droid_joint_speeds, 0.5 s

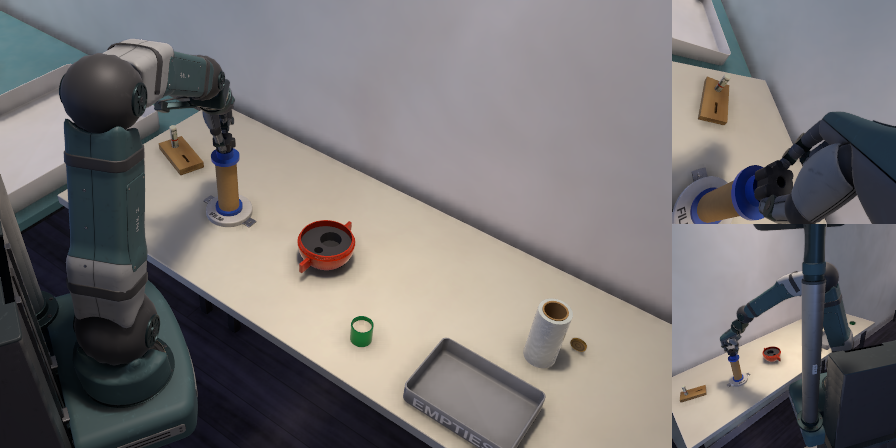R joints -54 9 114 20 -8, 360 427 192, 8 -4 -100, 50 87 0, 18, tips 13 23 124, 16 67 125, 6 45 62. Torso joints 608. Base. Camera 29 -733 1050, 34 66 -67, 91 -42 4

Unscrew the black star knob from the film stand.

[0.00, 0.01, 0.00, 0.00, 0.00, 0.66, 0.000, -0.058, 0.009, -0.003, 0.056, 0.009, 0.000, 0.000, 0.008, 0.000, 0.000, 0.000, 0.000]
